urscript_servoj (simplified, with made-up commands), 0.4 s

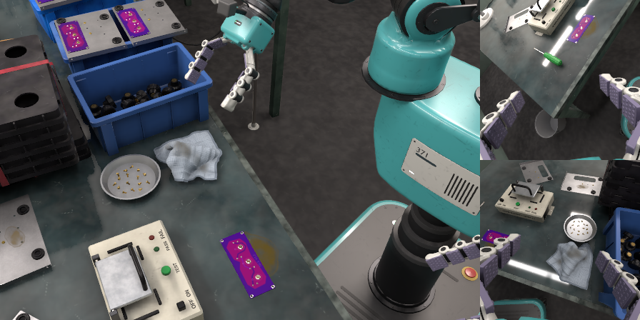R joints 45 4 155 38 57 138, 410 -371 988, 74 -2 -67, -18 -97 -17, 116. L joints 17 18 161 46 73 87, 457 124 960, 48 -58 -66, -86 -45 -24, 116. Torso joints 156. Camera 861 157 1568, -48 -47 -74, -71 71 1
right: servoj([0.7850, 0.0762, 2.7014, 0.6553, 1.0023, 2.4164])
right: rq_move(0)
left: servoj([0.2971, 0.3199, 2.8106, 0.8073, 1.2759, 1.5186])
left: rq_move(0)
set_torso([0.156])

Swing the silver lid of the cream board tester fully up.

right: servoj([0.7835, 0.0418, 2.6600, 0.6541, 1.0015, 2.4182])
left: servoj([0.2955, 0.2894, 2.7792, 0.8063, 1.2746, 1.5199])
set_torso([0.124])
